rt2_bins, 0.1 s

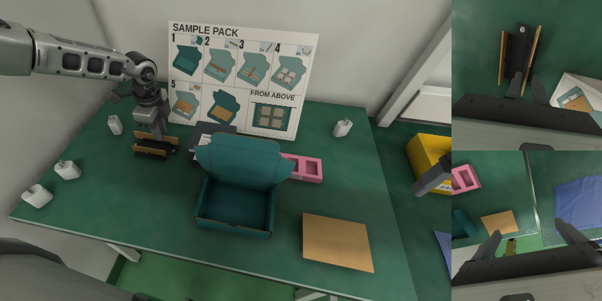R 387 -294 205, 0 0 -100, 9 -100 0, 110. L 489 342 48, 0 0 -100, 100 10 0, 22. Base. Head 17 52. Camera 112 22 534, 59 18 -78, 30 -96 0

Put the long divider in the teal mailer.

0 128 128 128 128 128 128 0 128 128 125 128 128 128 203 128 128 128 128 128
